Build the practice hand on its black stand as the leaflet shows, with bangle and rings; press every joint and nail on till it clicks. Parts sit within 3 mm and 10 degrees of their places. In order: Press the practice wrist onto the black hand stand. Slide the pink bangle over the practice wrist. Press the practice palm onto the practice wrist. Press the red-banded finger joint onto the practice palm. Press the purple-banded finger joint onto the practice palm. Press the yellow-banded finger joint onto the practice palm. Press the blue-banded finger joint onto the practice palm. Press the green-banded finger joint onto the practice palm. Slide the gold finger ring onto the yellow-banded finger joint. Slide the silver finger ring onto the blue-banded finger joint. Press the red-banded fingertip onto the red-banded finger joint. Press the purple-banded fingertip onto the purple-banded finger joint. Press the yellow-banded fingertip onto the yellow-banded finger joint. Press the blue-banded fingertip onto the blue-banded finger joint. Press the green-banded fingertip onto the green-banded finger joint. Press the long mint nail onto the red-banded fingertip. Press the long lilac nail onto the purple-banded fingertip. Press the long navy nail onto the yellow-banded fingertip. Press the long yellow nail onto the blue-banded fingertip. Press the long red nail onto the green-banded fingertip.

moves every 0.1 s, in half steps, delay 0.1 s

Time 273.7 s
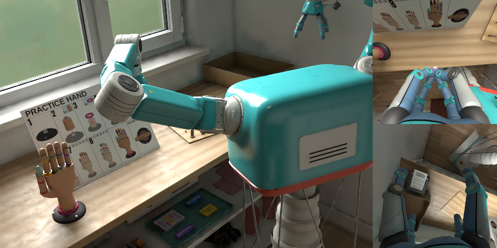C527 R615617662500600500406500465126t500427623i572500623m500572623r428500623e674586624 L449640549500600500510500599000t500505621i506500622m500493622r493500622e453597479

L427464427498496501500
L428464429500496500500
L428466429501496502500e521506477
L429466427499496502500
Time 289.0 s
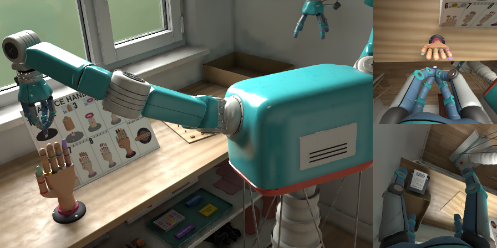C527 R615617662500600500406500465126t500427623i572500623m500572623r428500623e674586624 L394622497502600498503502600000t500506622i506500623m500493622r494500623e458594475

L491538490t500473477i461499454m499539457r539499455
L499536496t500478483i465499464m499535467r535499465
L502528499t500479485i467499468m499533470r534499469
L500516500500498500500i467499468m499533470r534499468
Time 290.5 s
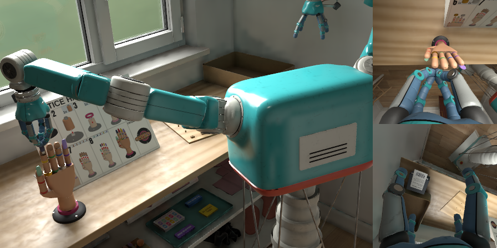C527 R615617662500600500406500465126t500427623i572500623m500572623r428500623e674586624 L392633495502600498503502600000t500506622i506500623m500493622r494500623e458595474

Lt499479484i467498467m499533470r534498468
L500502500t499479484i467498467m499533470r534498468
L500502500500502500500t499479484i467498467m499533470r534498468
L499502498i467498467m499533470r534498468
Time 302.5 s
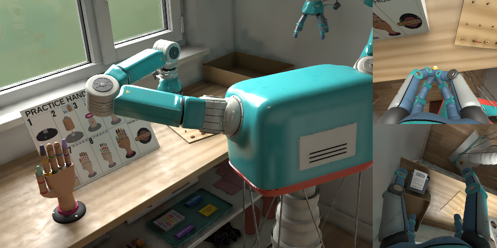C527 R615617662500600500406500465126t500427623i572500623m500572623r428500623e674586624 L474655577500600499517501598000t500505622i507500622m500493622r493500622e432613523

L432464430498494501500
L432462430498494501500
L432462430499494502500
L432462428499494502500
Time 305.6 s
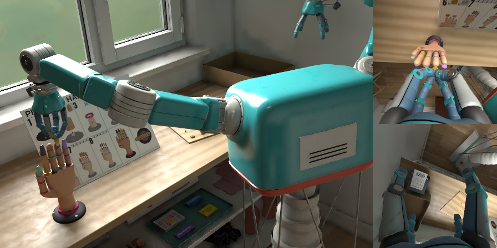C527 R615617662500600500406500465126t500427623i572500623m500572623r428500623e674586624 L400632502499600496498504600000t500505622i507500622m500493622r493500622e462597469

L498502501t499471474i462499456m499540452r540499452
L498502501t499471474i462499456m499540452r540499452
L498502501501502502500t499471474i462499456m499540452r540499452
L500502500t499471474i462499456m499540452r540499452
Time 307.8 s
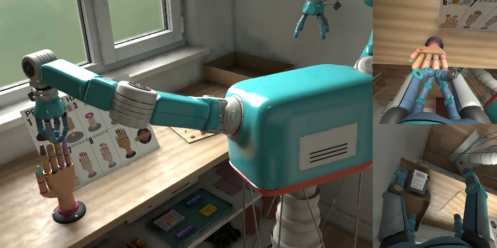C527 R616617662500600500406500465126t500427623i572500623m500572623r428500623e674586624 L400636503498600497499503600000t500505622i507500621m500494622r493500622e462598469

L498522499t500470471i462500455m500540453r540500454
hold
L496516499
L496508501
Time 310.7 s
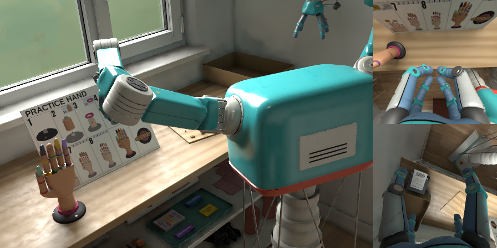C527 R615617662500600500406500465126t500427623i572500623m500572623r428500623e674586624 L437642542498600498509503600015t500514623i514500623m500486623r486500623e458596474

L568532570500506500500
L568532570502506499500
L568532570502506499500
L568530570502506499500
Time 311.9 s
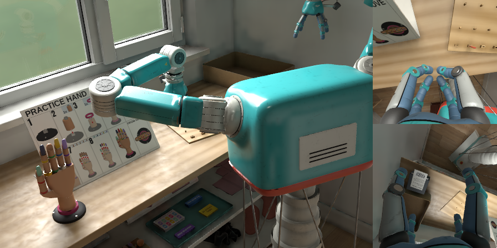C527 R615617662500600500406500465126t500427623i572500623m500572623r428500623e674586624 L482664588500600499522501598015t500514623i514500623m500486623r486500623e432621538

L564536563502506499500e536536596
L559536560e536530581
L550538550500504500500
L540538538
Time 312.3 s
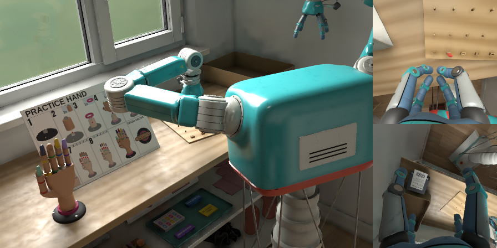C527 R615618662500600500406500465126t500427623i572500623m500572623r428500623e674586624 L496672603500600499525501597015t500514623i514500623m500486623r486500623e440628560

L526536526502502499500
L515534515
L508526506
L502516501
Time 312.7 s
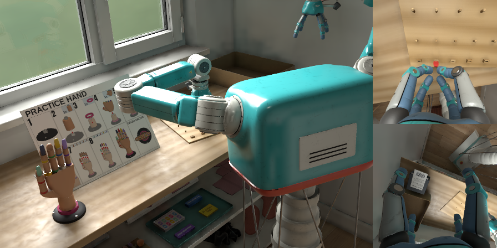C527 R615617662500600500406500465126t500427623i572500623m500572623r428500623e674586624 L503681610500600499527501596015t500514623i514500623m500486623r486500623e445634568

L499508498
hold
hold
hold
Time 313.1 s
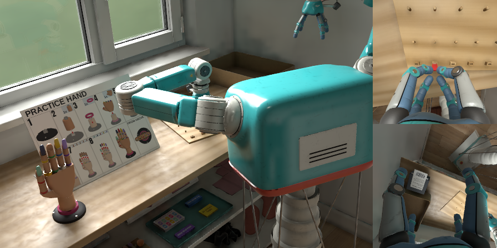C527 R615617662500600500406500465126t500427623i572500623m500572623r428500623e674586624 L503684610500600500527500596015t500514623i514500623m500486623r486500623e445635568

L499504498
L499512498
L501516498
L502516499
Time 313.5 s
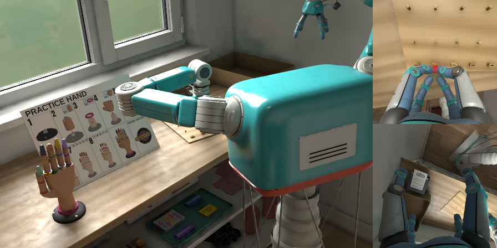C527 R615617662500600500406500465126t500427623i572500623m500572623r428500623e674586624 L503686610500600500527500596015t500514623i514500623m500486623r486500623e445636567

L502512499
L500506500
L499502498
hold
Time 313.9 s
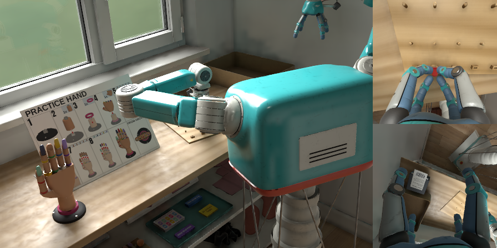C527 R615617662500600500406500465126t500427623i572500623m500572623r428500623e674586624 L503688610500600500527500596015t500514623i514500623m500486623r486500623e445638567

hold
hold
Lt500496500i496500500m500505500r504500500
hold
Lt500496500i495500500m500506500
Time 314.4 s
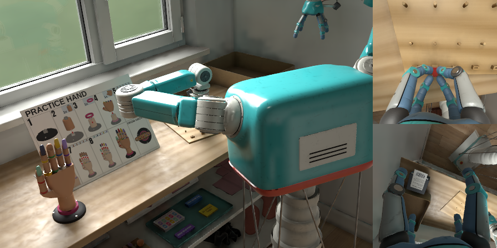C527 R615617662500600500406500465126t500427623i572500623m500572623r428500623e674586624 L503689610500600500527500596012t500513623i513500623m500487624r487500623e445638567

Lt500496500i495500500m500506499r504500500
Lt500496500i495500500m500506499r504500500
Lt500496500i499500500m500501499r504500500
Lt500494496i489500493m500511493r510500494
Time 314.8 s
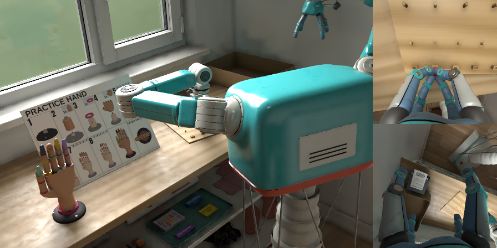C527 R615617662500600500406500465126t500427623i572500623m500572623r428500623e674586624 L503688610500600500527500596004t500509623i509500624m500492624r490500624e445638567

Lt500481485i471500476m500530476r528500477
Lt500471473i460500457m500540457r539500458
Lt500470471i460500453m500541451r540500453
L502490499t500475478i464500463m500538461r536500463
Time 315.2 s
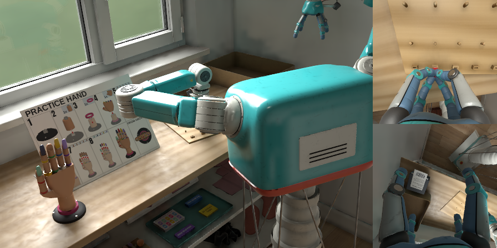C527 R615617662500600500406500465126t500427623i572500623m500572623r428500623e674586624 L503688610500600500527500596000t500506621i506500622m500494622r493500622e445638567

L502476499t500479484i469500472m500533470r531500472
L502468499
L499470498
L499478498
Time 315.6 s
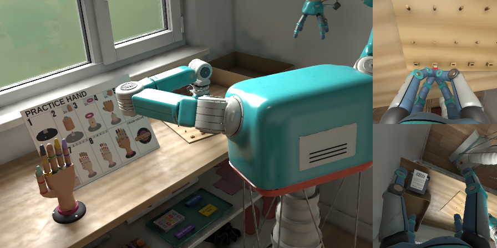C527 R615617662500600500406500465126t500427623i572500623m500572623r428500623e674586624 L503684610500600500527500596000t500506621i506500622m500494622r493500622e445636568

hold
hold
hold
L496484495
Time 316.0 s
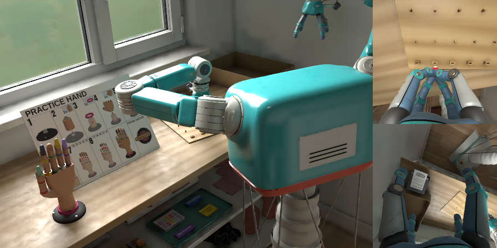C527 R615617662500600500406500465126t500427623i572500623m500572623r428500623e674586624 L503682610500600500527500596000t500506621i506500622m500494622r493500622e445635568

L490468486
L475452470500498500500
L457446452
L445446439500496500500
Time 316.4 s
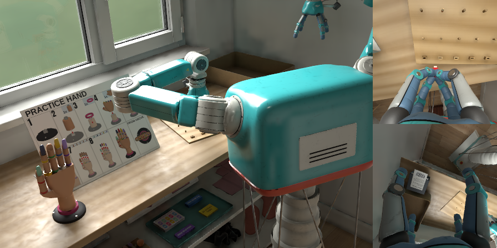C527 R615618662500600500406500465126t500427623i572500623m500572623r428500623e674586624 L499675605500600500526500597000t500506621i506500622m500494622r493500622e442631564

L439450432
L434454429498496501500t500478482i467499469m500535467r533499468
L433456428498496501500t500475479i464499464m500537462r536499463
L433458428498496501500t500474477i463499461m500539459r537499460
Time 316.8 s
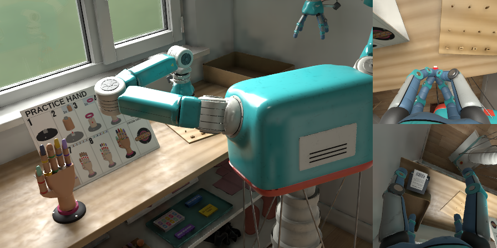C527 R615617662500600500406500465126t500427623i572500623m500572623r428500623e674586624 L485665591500600499523501597000t500506621i506500622m500494622r493500622e434623545

L431460426498494501500t500473475i462499458m500539456r538499457
L433460426498494499500i462499458r538499457
L433460426498496501500i462499458r538499457
L431460426500496500500t500473476i462499458r538499457
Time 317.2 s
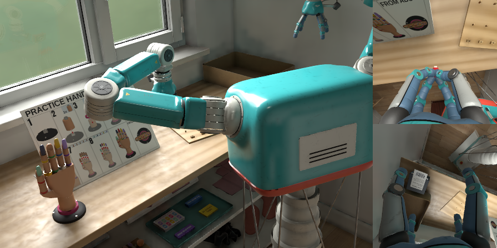C527 R615617662500600500406500465126t500427623i572500623m500572623r428500623e674586625 L470656575500600498519502598000t500506621i506500622m500494622r493500621e432614518

L433460428500494500500
L433458428498494501500
L432460428498494501500e561460410
L431460426498494501500e559472423
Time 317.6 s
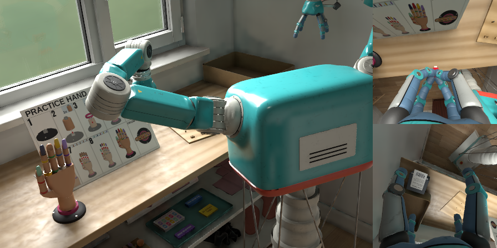C527 R615617662500600500406500465126t500427623i572500623m500572623r428500623e674586625 L455648559500600498515502599000t500506621i506500622m500494622r493500621e443601491

L430458424498496501500e556480434
L433460426498496501500e548488449
L432460428499494502500
L432460428499494502500
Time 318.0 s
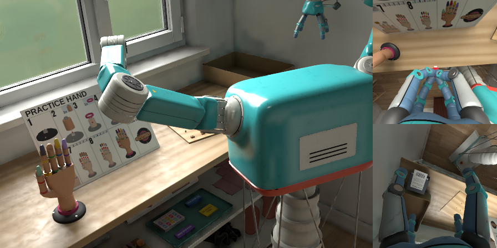C527 R615617662500600500406500465126t500427623i572500623m500572623r428500623e674586624 L439639543500600497511503599000t500506621i506500622m500494622r493500621e456596476

L433460428498496501500t500472474i461499455m500540453r539499454
L433460428498496501500
L432462428498494501500
L433462428
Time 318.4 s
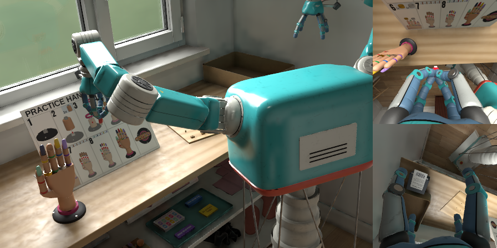C527 R615617662500600500406500465126t500427623i572500623m500572623r428500623e674586624 L424631527500600496507504600000t500506621i506500622m500494622r493500621e462595470

L433462426499496502500
L431462426499496502500
L432466428498496501500e484506511
L432476430498496501500e480504516
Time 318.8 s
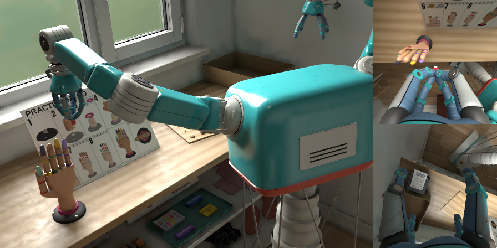C527 R615617662500600500406500465126t500427623i572500623m500572623r428500623e674586624 L409623511500600496504504600000t500506621i506500622m500494622r493500621e462594470

L438488437498496501500e489490520
L457508452e497490511
L475528472
L488538489
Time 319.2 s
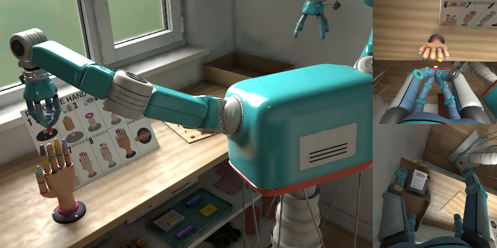C527 R615617662500600500406500465126t500427623i572500623m500572623r428500623e674586624 L397623499501600495502505600000t500506621i506500622m500494622r493500621e459594474

L497538497501498502500
L500528500t500472475i461499456r539499454
L500518500i461499456r539499454
L500508500i461499456r539499454
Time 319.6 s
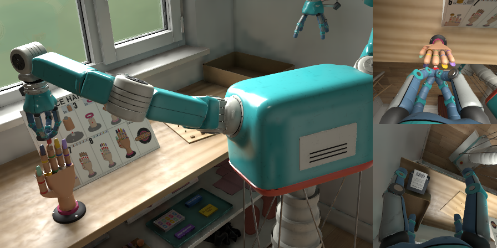C527 R615617662500600500406500465126t500427623i572500623m500572623r428500623e674586624 L396630498500600495501505600000t500506621i506500622m500494622r493500621e460595472

Li461499455r539499453
Li461499455r539499453
Li461499455r539499453
Li461499455r539499453
L500500500i461499455r539499453
L500502500i461499455r539499453
L498502501500502500500i461498455r539499453
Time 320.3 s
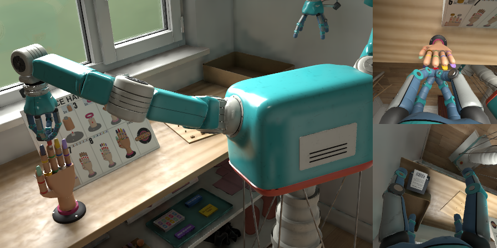C527 R615617662500600500406500465126t500427623i572500623m500572623r428500623e674586624 L396631498500600495501505600000t500506621i506500622m500494622r493500621e461595472

L498502501i461498455r539499453
L498502501i461498455m499540453r539499453
L498502501i461498455m499540453r539499453
Li461498455m499540453r539499453
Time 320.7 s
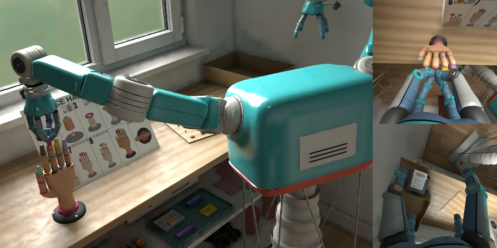C527 R615617662500600500406500465126t500427623i572500623m500572623r428500623e674586624 L396632499500600495502505600000t500506621i506500622m500494622r493500621e460595472

L500500500i461498455m499540453r539499453
L500502500i461498455m499540453r539499453
L500502500i461498455m499540453r539499453
L500502500i461498455r539498452
